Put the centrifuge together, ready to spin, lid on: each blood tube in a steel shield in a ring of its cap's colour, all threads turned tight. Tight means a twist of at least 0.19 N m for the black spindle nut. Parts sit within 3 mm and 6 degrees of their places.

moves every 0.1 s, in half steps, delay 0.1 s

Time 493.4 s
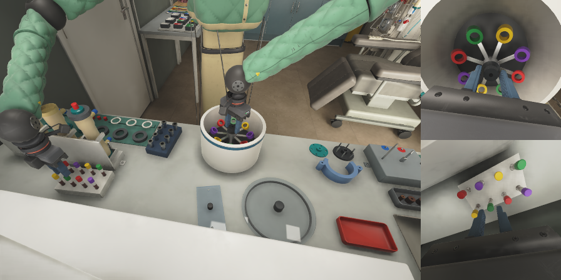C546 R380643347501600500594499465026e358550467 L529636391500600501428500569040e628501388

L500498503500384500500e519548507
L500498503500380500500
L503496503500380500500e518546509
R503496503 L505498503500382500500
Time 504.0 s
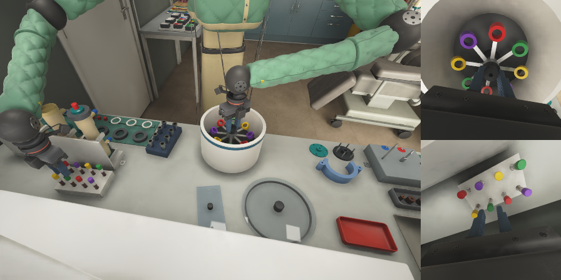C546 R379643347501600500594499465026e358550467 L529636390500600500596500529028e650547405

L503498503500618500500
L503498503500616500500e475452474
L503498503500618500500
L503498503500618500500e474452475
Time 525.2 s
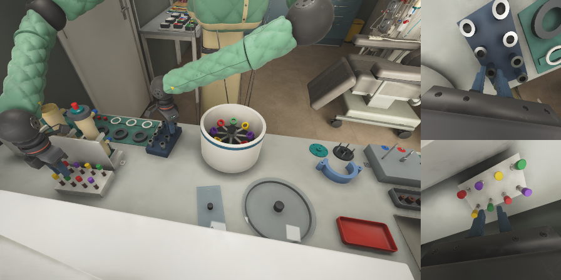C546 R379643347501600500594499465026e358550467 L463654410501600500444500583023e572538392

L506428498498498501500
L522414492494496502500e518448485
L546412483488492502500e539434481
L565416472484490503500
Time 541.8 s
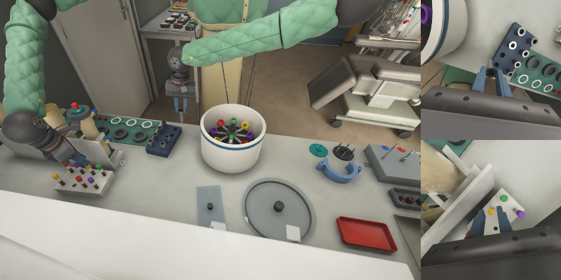C546 R393643359521595522573500431026e356540463 L478628413490599493401490504021e596523386

L576424457486510517500
L581430453484510519500
L587450451486510517500
L595474449486510517500
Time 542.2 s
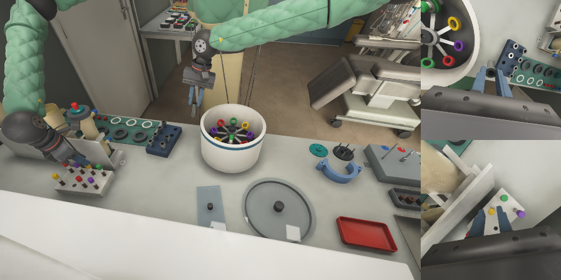C546 R393643359521595522573500431026e356540463 L493613403477596484403479513021e620512387

L594512447486510517500
L588542449484508516500
L578558456486508514500
L561558464488506510500
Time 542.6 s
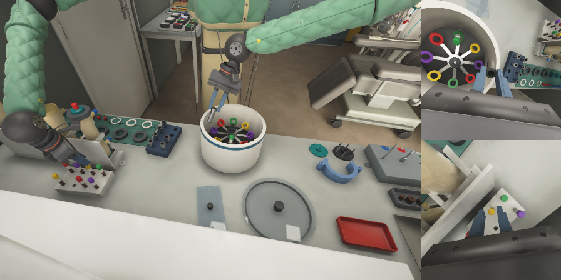C546 R393642359521595521573500431026e356540463 L512614392464590477408469522021e647513395

L539550472492504506500
L516534484
L505516493
hold
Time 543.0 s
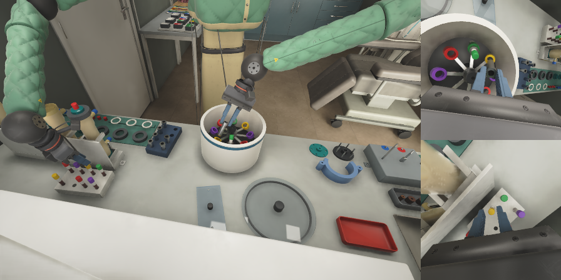C546 R393642359521595522573500431026e356540463 L521625385459587473410466527021e656520400

hold
L503496503
L501498502
L497506500498500501500
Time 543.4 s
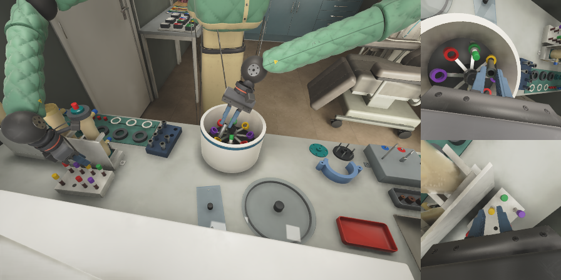C546 R393643359521595522573500431026e356540463 L521625385459587473410466527021e656520400

R501498502 L492516496500498503500
R500510500 L488526495506486508500
R498522501 L484532490512474511500
R500528503 L483542489515466511500
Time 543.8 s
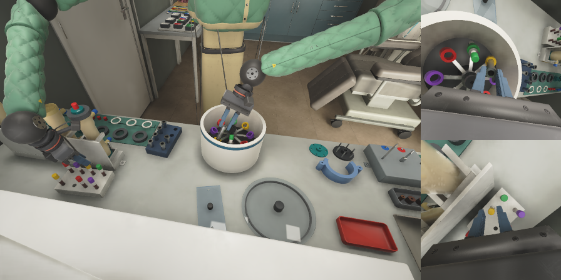C546 R393643359521595521573500431026e356541462 L519629384458587473410464523021e655525400

R501526502 L481542487515466511500
R504516502 L485532492512474508500
R503508503 L489522496508482506500
L496508498
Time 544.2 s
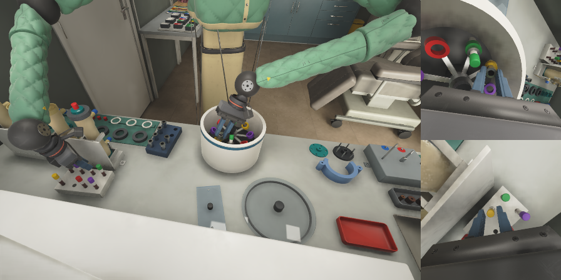C546 R393649359521595522573500431026e358543461 L515637381458587473410456499021e654538403

hold
L503496503500500500500
R501496502500500500474 L503498503500500500511
hold
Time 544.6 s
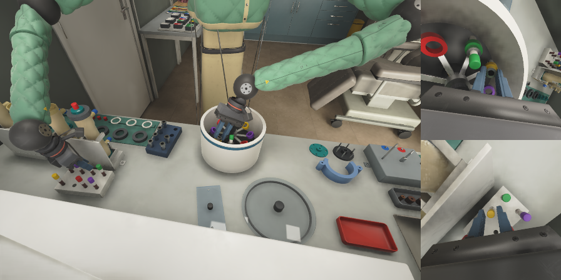C546 R393650359521595522573500431026e358544461 L514639381458586472411455495021e653540403

hold
L500496503
R501494502 L501494504
R501488502 L506484508
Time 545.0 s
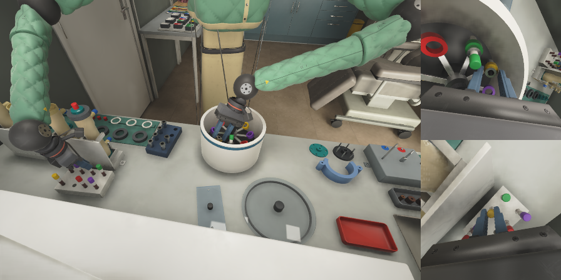C546 R393650359521595522573500431015e358544461 L514639381458586472411455495032e653540403

R503478503 L513472510
R503462503 L519454516503494500500
R503446503 L519444523507488502500
R506430500498500501500 L501448526511478504500
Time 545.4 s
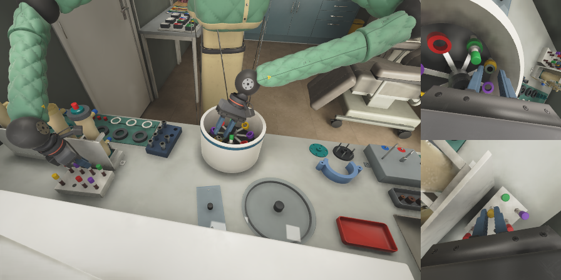C546 R393646359521595522573500431015e357542462 L516634382458587472411455493032e656538404

R510420499498500504500 L477462525515470506500e475508489
R523416496498500504500 L462472524518466506500e460522487
R534418497497500505500 L458476522519464505500
R550428500497500505500 L462480524518464503500
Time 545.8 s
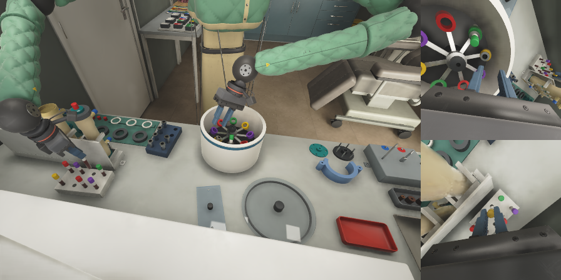C546 R395631359519596520573500431015e354536464 L513625387460588473416454472032e655538404

R562434505497500505500 L465478524517462504500
R574452511497500505500 L469478526515464506500
R580462514495500507500 L469482526515464506500
R585474520495500507500 L467486525515462506500
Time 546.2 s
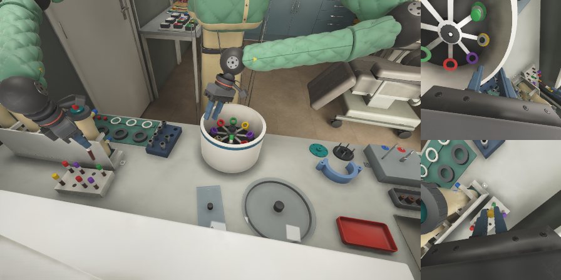C546 R406619359515597518573501431015e353533464 L505622391465590475428457446032e648545403

R583482521495500507500 L468490524517462504500
R583488521495500507500 L468494524515464503500
R583488521495500507500e518514469 L468498524514464504500
R583490521495500507500 L468502524514462504500
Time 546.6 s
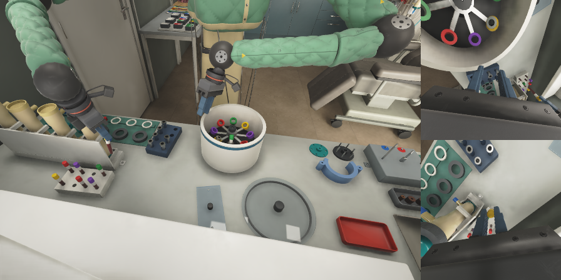C546 R425615363509599514572503431015e355535461 L498620397469592476449463422032e638555403

R586488522495500507500 L471506524514462504500
R587488523495500507500 L470508523513462503500
R583486524494500508500 L471510522511462504500
R583488524495500509500 L471512522511462504500e457542510
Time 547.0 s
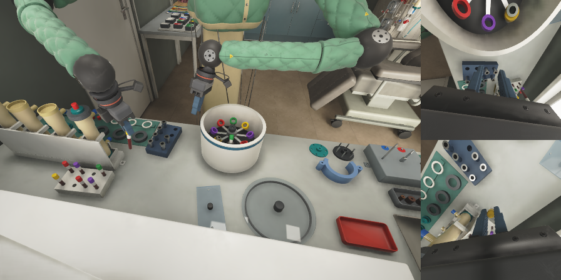C546 R440614367505599511572504431015e358537457 L492621401473594478471470409032e632563405

R585486523495500509500 L473514520511462504500
R583484521495500507500 L474514519511462504500
R583482521495500507500 L473516520511462504500
R582482523495500507500 L474514519510462502500
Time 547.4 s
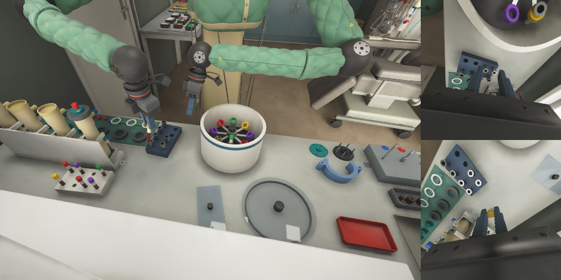C546 R459611372498600506572506431015e365543447 L485625405477595479501478402032e622574409

R585480523494500508500 L471516522511460501500
R583480524495500509500 L473516520510460502500
R583480524496500508500 L473518520510462502500
R583480524495500507500 L474518519508462504500
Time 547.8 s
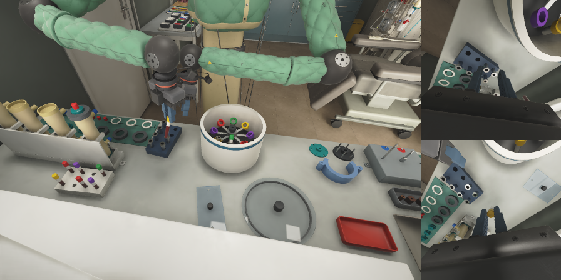C546 R474608375493600503571507430015e371547440 L480628408481596480525485404032e615582413

R586478524495500507500 L473518520508460504500e455540525
R585482523494500508500e560520441 L473518520507460502500
R583486521496500508500 L473518520508462501500
R583492521495500507500 L473518520507462502500
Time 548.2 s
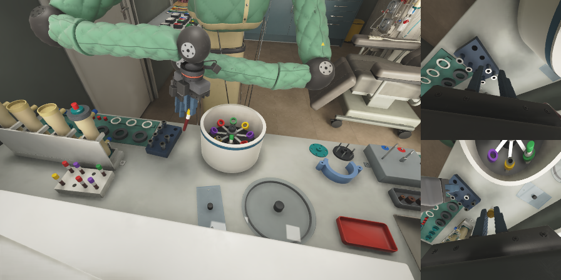C546 R493604380487599499571509430015e385552426 L473633412486597482554492416032e605592420

R585498523495500507500e569510442 L471520522507460502500
R582510523495500507500e568496441 L472520523506460500500
R580520521497500505500e568484438 L470520523506460500500
R575534521497500505500e566490445 L470520523506462500500
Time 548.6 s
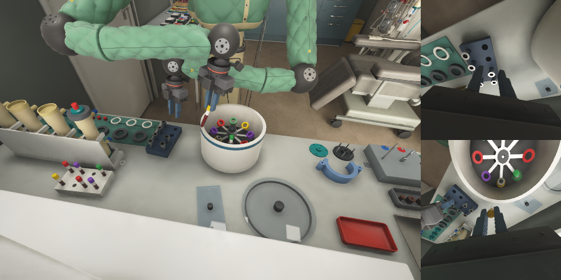C546 R510606384482598496570510430015e400553414 L467638416490598483576496435032e596600427

R567540517497500505500e563508460 L467522523504462502500
R554544515497500505500e553524476 L467522525504460502500
R540540511 L464524525503460500500
R524530506 L465524527503462500500
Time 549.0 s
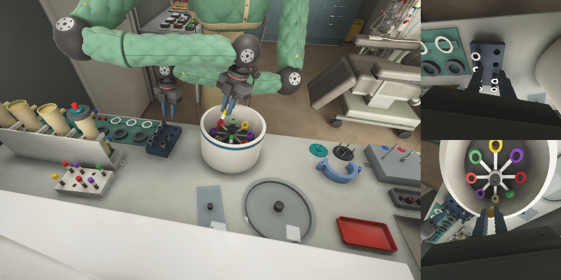C546 R522614387478597494570511429015e411556407 L460643421494599485591499458032e586607436

R510520502 L468524524503466500500
R504508502 L477524516503478500500
L486522512500490500500
L497512505
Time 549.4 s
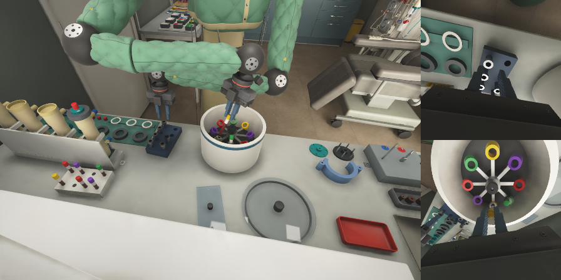C546 R524618387478597494570511429015e412557407 L454648424497599486597499477032e580611442

hold
L501498502
hold
R500500503
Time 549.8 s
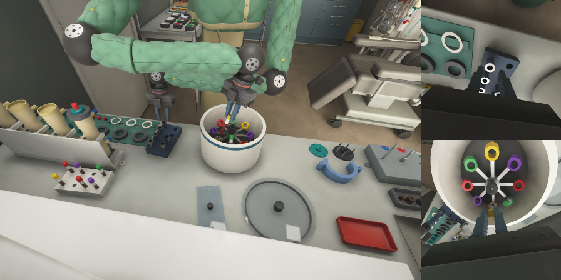C546 R524618387478597494570511429015e413557407 L453650425497599485598499478032e579612443

R496510501498500501500
R492524496
R485536492
R480542488
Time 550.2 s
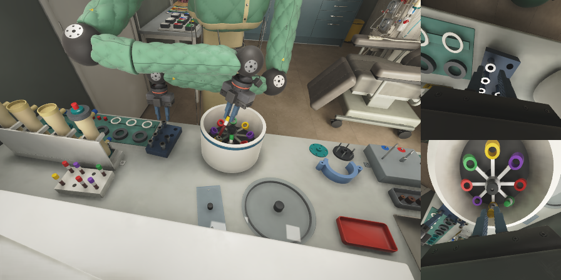C546 R523621387478597493570511429015e412558408 L453650425497599485597499478032e579612443

R476548487
R472558482
R472556482
R474550485 L500500500
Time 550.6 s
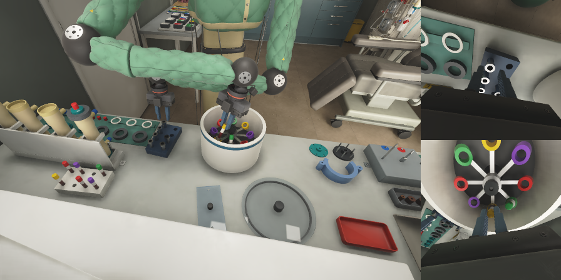C546 R520629385478597493570511430015e410560411 L453650425497599485597499478032e579612443

R481536490 L500506500
R486526493 L498514501
L498518501e497498500
L500518503e499498498
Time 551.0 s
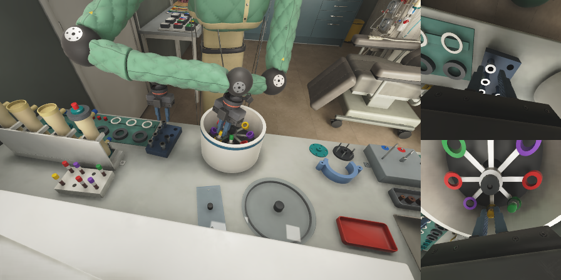C546 R517634383479597494570511430015e408561412 L453652425497599485597499478032e579612444

R496508498 L500510500
R498498501 L502506499
R501496502
R500498503498500501511 L503496503500498500468
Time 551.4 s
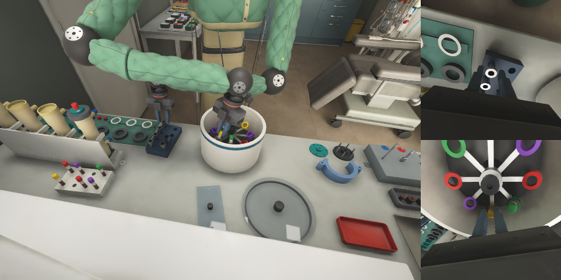C546 R517634383478597494570511430015e408561412 L452655425497599485597499478032e579612444

R501498504
hold
hold
R503494503
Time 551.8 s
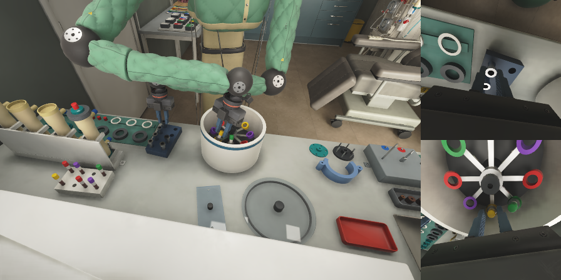C546 R517634383478597493570511429026e408561412 L452655425498599485598499479023e579612444

R508484506 L503488503
R513472510 L503478503
R519458513 L501460502
R513448512 L503446503
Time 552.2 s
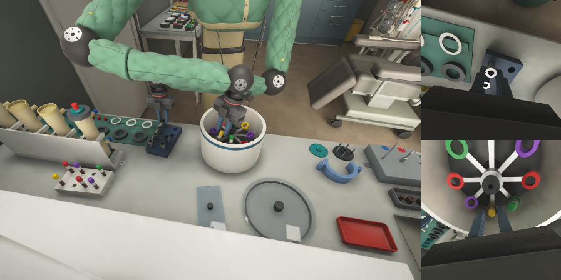C546 R518631384478597493570511429026e409559411 L453652425497599485598499479023e579612443

R482450500502498499500 L507438499500502503500
R443464482503496497500 L517442496501504504500e515488477
R412474472502494496500 L534446484501506507500e539488475
R399480467502494496500 L550450476502506509500e559490477
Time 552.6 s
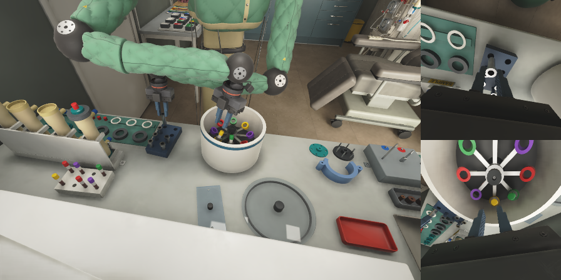C546 R514623383479598494571511431026e404555412 L454642424495599486597501477023e580610441

R393486462503494495500 L566454470502508512500
R393494462503492495500 L572452471502508514500
R393502462503492495500 L574452469502510514500
R396508467503492495500 L569452471502510514500
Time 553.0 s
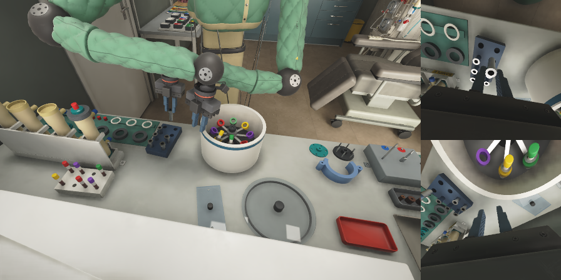C546 R489621374484599495576509435026e382545425 L468631418485598488595511471023e599609437

R395514465503492495500 L568450469502510514500
R391518464503492495500 L570450468501510517500e585482489
R391522464503492495500 L570450468501510517500
R394522464502490493500 L571450469501510517500
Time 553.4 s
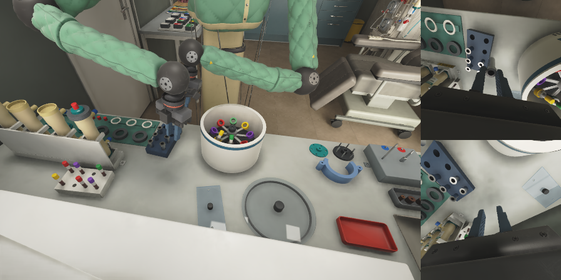C546 R470624368488599496579508439026e373540434 L480623412475596490592520465023e612607436

R397524464502490493500 L572452471500510516500
R395524465500492494500 L572454471499510517500
R395524465502492496500 L574460469499510517500
R397524464502492496500 L575470468500510516500
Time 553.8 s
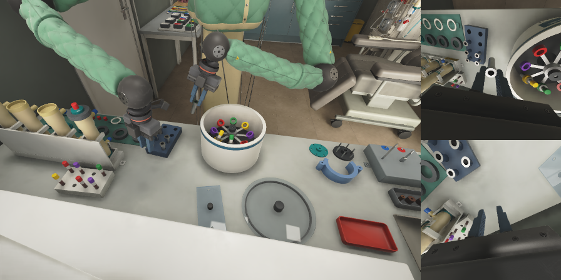C546 R445630359493600498583505445026e363536446 L496612404462592492585532458023e635602438

R397524464502492493500 L575492465500510516500
R395524465502492493500e490492513 L574512467500508516500
R395522465500492494500 L566536470499508514500
R394522464500492497500 L559550474497508513500
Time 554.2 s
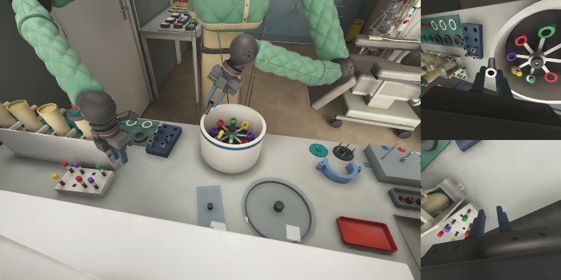C546 R423636351498600499587502450026e360533451 L511612397451587495578541453023e652600445

R403520469500494497500 L544554481499506511500
R412516472500496497500 L534548484499504508500
R439516481 L519536492
R470516489500498500500 L506522498498500501500
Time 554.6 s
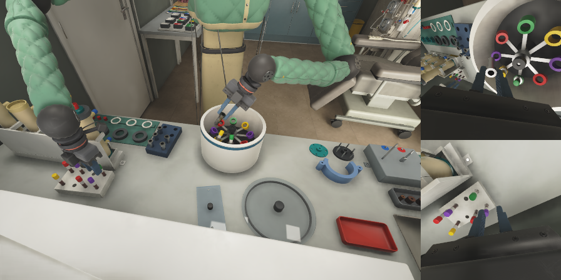C546 R404640345500600500589500454026e359534452 L519623393445584497573546449023e659601452

R490508498 L501510502
R498500501
hold
hold
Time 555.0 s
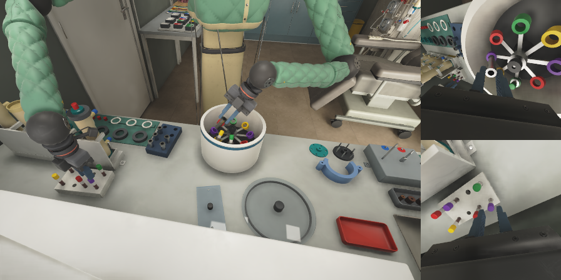C546 R401643343500600500589500454026e359535452 L519625392445584497573546449023e659601453

hold
hold
R503494503
hold
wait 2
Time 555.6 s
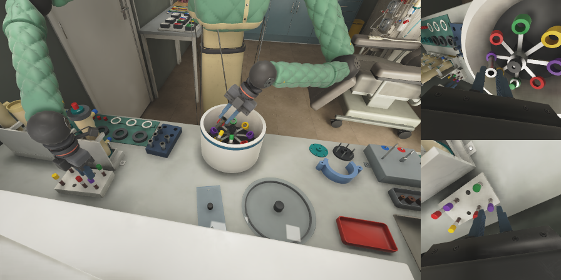C546 R401642344500600500589500454026e359535452 L519625393445584497573546449023e659601453

L496506501501500502500
R501498502 L490516501504498502500
R500510500 L483528504510488499500
R500524500 L480534507514474498500
R500530500 L478540508517466496500
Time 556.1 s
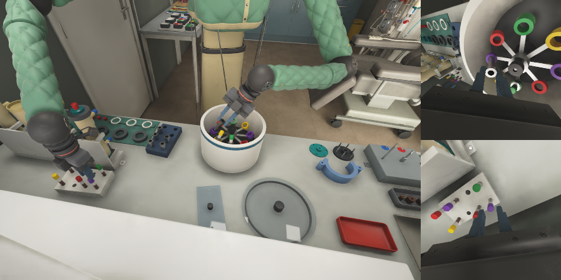C546 R401643343500600500589500454026e360535452 L517629392445584498574548453023e657603454

R501528502 L478542508517466496500e458530512
R503518503 L482532507513474497500e465520506
R503508503 L488522505509482498500
L495508504504492499500
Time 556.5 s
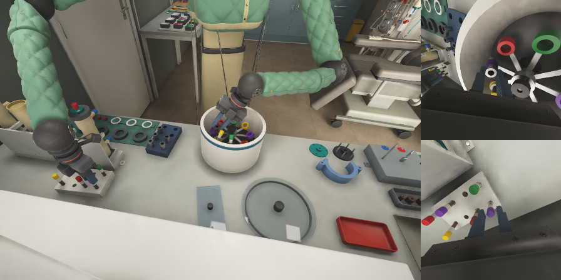C546 R401650343500600500589500454026e361538450 L512637394448585496584550477023e650609457

hold
hold
R501496502500500500474 L503496503501500502510
L501496502500500500509
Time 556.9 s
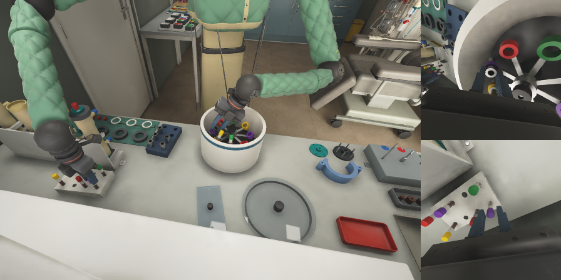C546 R401650343500600500589500454026e361538450 L512639394449586496585550481023e649610458

L501498502500500500500
hold
R501494502 L504496502
R501482502 L510484499
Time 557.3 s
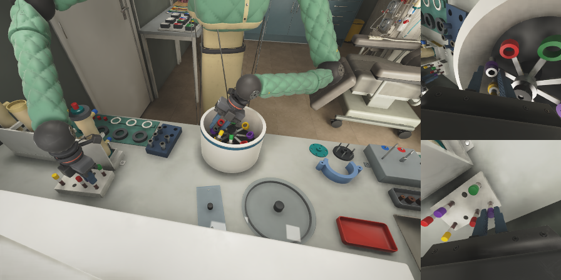C546 R401650343501600500589500454015e361538450 L512638394449586496585550481032e649610458

R503464503 L517470499
R503442503 L523452499
R508428506 L518444500500498497500
R530430514500496503500 L488442510504494492500
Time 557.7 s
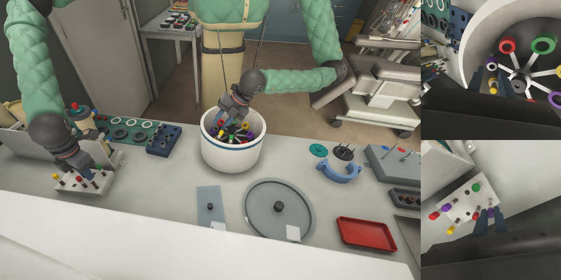C546 R401640343500600500589500454015e359534453 L515630393449586496585549481032e652607456

R556446523502494506500 L450450521507490489500
R582458533502490509500e511492475 L418452530510486484500
R595464538503488510500 L408460530510484481500
R604464540503486510500 L401478534510482478500
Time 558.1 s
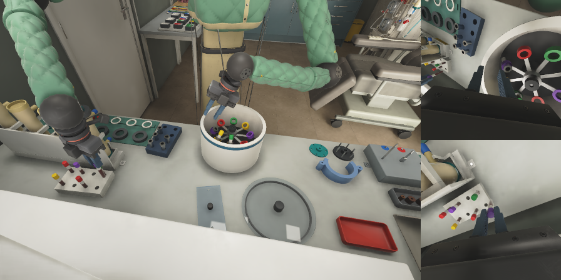C546 R413632348496600501591504459015e358531452 L504622397457590497590542490032e641608450

R610462544505486512500 L397502537509480477500
R607462543505486512500 L400526537508478475500
R608462545505486512500 L405540536508478475500e370506482
R607464543506486513500 L408552533506478476500e376504489
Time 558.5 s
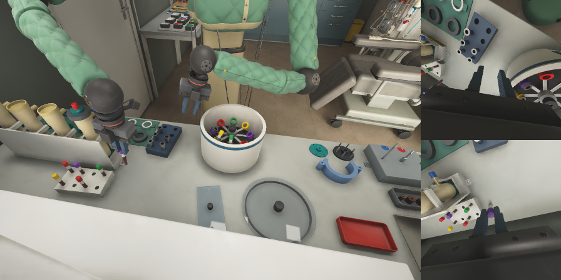C546 R438624358486599503594514470015e363532445 L480626405476597498597524509032e608611442

R606464542506484513500 L411558531506478476500
R604466540506484513500 L414562531505478478500
R605466545506484513500 L415562532503480479500
R604464543507484512500 L421558530501484483500
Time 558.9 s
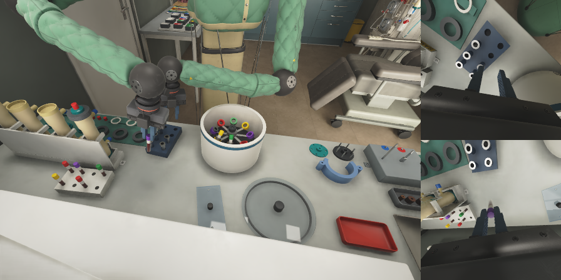C546 R459617366476597504595524481015e371534433 L461639411493600500597507524032e584613444

R606464542507486512500e563510429 L428552526501486486500e405492512
R607464543509486514500 L450544518499490490500e433492507
R608464542509484514500 L472532510
R607464543507484512500e580494425 L494516505
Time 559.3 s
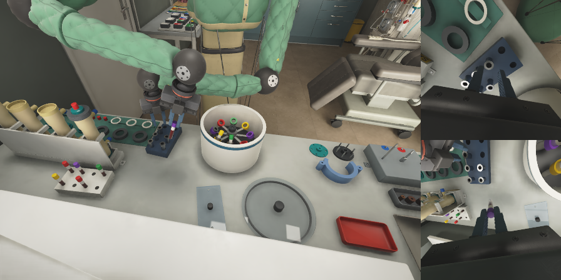C546 R480611374467594507594533493015e385536419 L450649414501600500595499531032e571612446

R610464544507486512500e590458411
R610468544509488511500e601424402 L501496502
R607478543509488511500e612418406
R604498543509488511500e615444419
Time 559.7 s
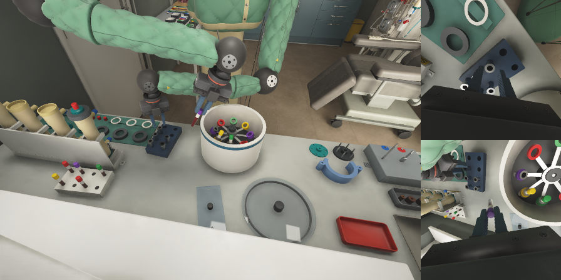C546 R500605382460591508591540503015e400528405 L450650415500600500595500531032e571612446

R600520544509488511500e622470431
R586544540509490508500e614488446
R571552532507492505500e593510464
R545550525e560532484
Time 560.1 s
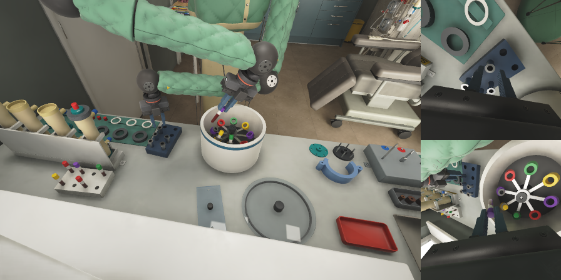C546 R519611390452587510588546513015e425519389 L450650415500600500595500531032e570612446

R521536516501498502500
R505516506
hold
hold
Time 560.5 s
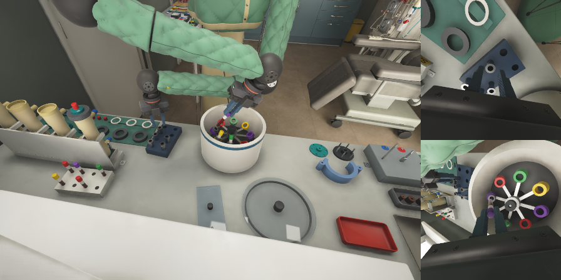C546 R523618392451587510587547515015e433524387 L450650415500600500595500531032e570612446

hold
hold
hold
R497510503
